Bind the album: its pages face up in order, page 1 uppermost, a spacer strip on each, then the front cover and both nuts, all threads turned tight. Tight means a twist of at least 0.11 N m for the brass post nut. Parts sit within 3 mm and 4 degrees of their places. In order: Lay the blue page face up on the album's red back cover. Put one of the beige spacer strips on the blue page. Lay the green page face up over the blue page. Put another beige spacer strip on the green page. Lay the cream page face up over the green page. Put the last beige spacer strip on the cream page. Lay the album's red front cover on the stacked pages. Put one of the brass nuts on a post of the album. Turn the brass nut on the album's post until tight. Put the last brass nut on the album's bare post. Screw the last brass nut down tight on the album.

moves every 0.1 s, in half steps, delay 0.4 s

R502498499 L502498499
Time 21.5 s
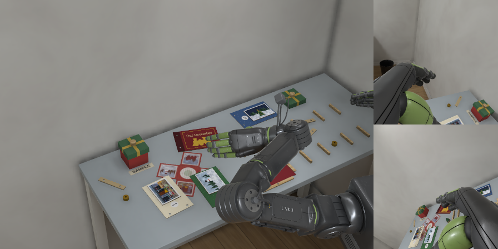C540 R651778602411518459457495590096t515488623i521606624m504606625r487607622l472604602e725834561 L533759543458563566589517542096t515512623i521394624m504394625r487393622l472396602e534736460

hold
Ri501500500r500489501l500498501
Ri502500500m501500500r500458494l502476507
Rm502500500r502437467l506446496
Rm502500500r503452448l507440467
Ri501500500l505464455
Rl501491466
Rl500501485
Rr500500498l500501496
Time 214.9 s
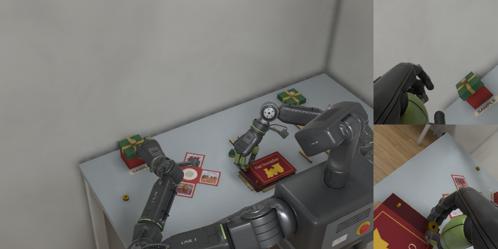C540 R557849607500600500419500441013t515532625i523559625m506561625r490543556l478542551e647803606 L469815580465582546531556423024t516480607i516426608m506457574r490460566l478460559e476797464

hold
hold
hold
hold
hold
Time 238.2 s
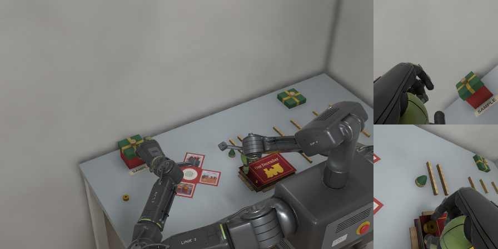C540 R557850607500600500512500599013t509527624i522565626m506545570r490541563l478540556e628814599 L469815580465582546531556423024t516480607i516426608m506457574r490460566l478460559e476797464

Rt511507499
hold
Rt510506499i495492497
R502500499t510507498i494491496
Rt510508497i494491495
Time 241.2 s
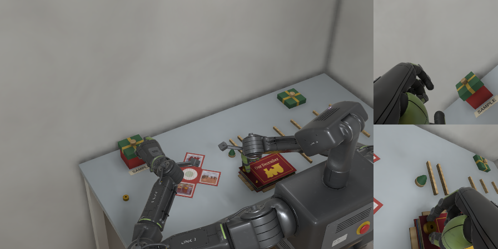C540 R557851607500600500512500599005t508532624i522560626m506545570r490541563l478540556e628814599 L469815580465582546531556423024t516480607i516426608m506457574r490460566l478460559e476797464

Rt502495500i499505500
Rt500495500i499505500
Rt496497500i504503500
Rt489501500i510499500
Rt486506500i514495500
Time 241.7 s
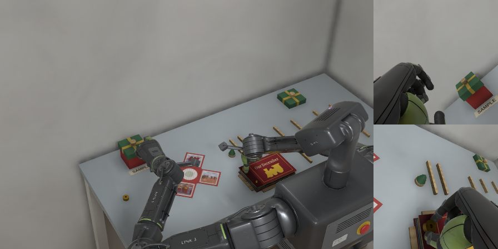C540 R557851607500600500512500599008t515530624i516562626m506545570r490541563l478540556e628814599 L469815580465582546531556423024t516480607i516426608m506457574r490460566l478460559e476797464

Rt488508500i511493500
Rt496509499i503492499
Rt505511499i496490498
Rt510512498i493488496
Rt511507499i494491497
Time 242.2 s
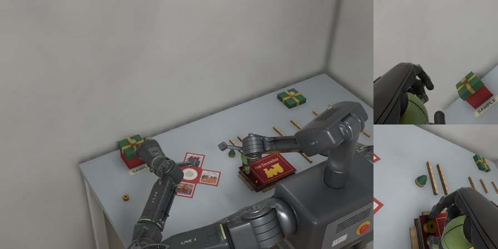C540 R557851607500600500512500599012t505528625i526564626m506545570r490541563l478540556e628814599 L469815580465582546531556423024t516480607i516426608m506457574r490460566l478460559e476797464

hold
Rt510506499i495491497
Rt511507498i495491496
Ri494491496
Rt511509497i494490496
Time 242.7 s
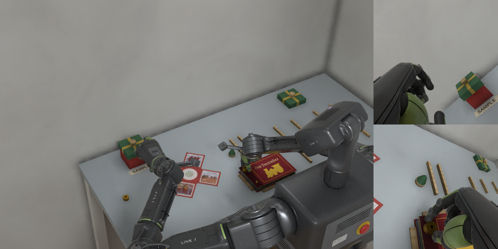C540 R557851607500600500512500599000t503537624i527557625m506545570r490541563l478540556e628814599 L469815580465582546531556423024t516480607i516426608m506457574r490460566l478460559e476797464

Rt511510496i495489496
Rt510512496i497489496
hold
Rt503499500i498501500
Rt502497500i498504500
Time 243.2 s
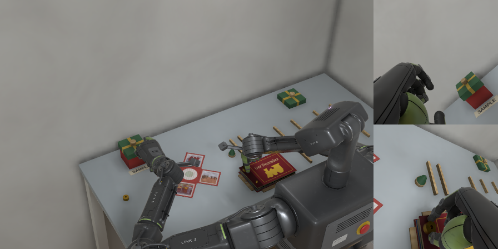C540 R557851607500600500512500599005t509532625i521560626m506545570r490541563l478540556e628814599 L469815580465582546531556423024t516480607i516426608m506457574r490460566l478460559e476797464

Rt502495500i499505500
Rt498497500i502504500
Rt492499500i508501500
Rt486504500i512496500
Rt486507500i512493500
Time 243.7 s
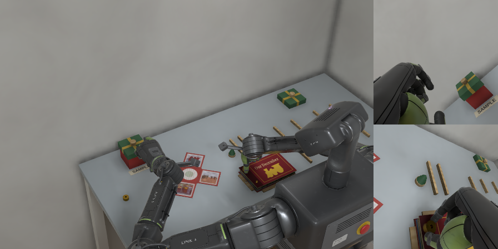C540 R557851607500600500512500599011t516528625i515563626m506545570r490541563l478540556e628814599 L469815580465582546531556423024t516480607i516426608m506457574r490460566l478460559e476797464

Rt493508499i507493499
Rt502510499i499491498
Rt509512499i494488497
Rt510511499i493488497
Rt510506499i495492497
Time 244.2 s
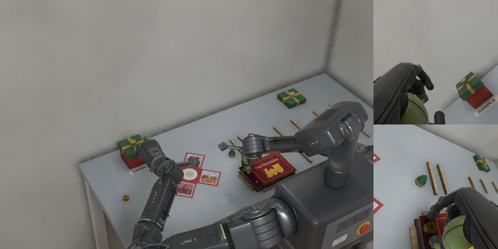C540 R557851607500600500512500599007t501531625i529561626m506545570r490541563l478540556e628814599 L469815580465582546531556423024t516480607i516426608m506457574r490460566l478460559e476797464

Ri495492497
Rt511506498i495492496
Rt511508497i495492496
Rt511509497i494491496
Rt511510497i494491496
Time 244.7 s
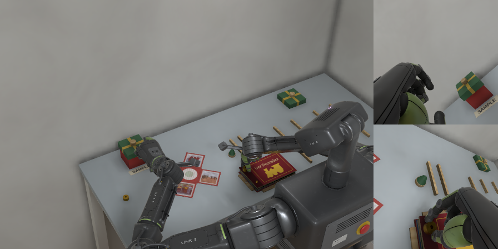C540 R557850607500600500512500599000t504537624i527556626m506545570r490541563l478540556e628814599 L469815580465582546531556423024t516480607i516426608m506457574r490460566l478460559e476797464

Rt510511496
Rt509513496i497489496
Rt508513496
Rt503498500i498503500
Rt502496499i500506500
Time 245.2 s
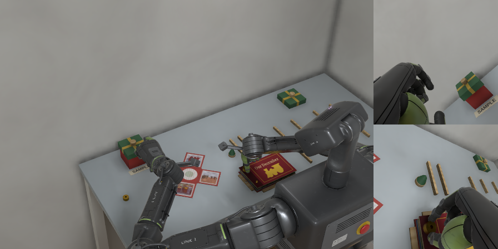C540 R557851607500600500512500599006t510531625i520560626m506545570r490541563l478540556e628814599 L469815580465582546531556423024t516480607i516426608m506457574r490460566l478460559e476797464

Rt500496499
Rt494498500i505503500
Rt488502500i511498500
Rt486506500i514494500
Rt490508500i509492500
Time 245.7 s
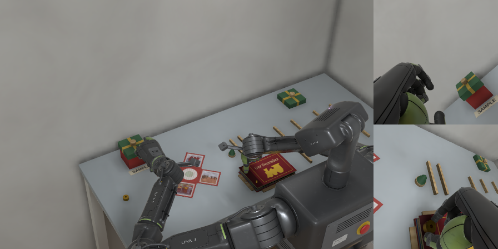C540 R557851607500600500512500599012t516527624i515564625m506545570r490541563l478540556e628814599 L469815580465582546531556423024t516480607i516426608m506457574r490460566l478460559e476797464

Rt498509500i502492499
Rt506511499i495489497
Rt510512498i493488496
Rt510506499i494491497
Rt510506499
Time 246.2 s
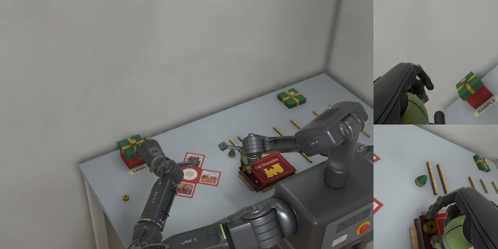C540 R557851607500600500512500599005t501532624i530559626m506545570r490541563l478540556e628814599 L469815580465582546531556423024t516480607i516426608m506457574r490460566l478460559e476797464

Rt510506499i495491497
Rt511507498i495491496
Rt511508498i494491496
Rt511509497i494490496
Rt511510497i495489496
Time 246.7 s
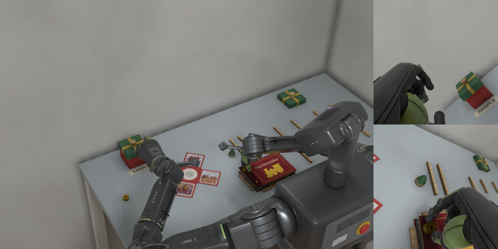C540 R557851607500600500512500599000t504536624i527557626m506545570r490541563l478540556e628814599 L469815580465582546531556423024t516480607i516426608m506457574r490460566l478460559e476797464

Rt511511496i497489496
hold
Rt504498500i498502500
R500498500t503495500i499505500
Rt502495500i499505500
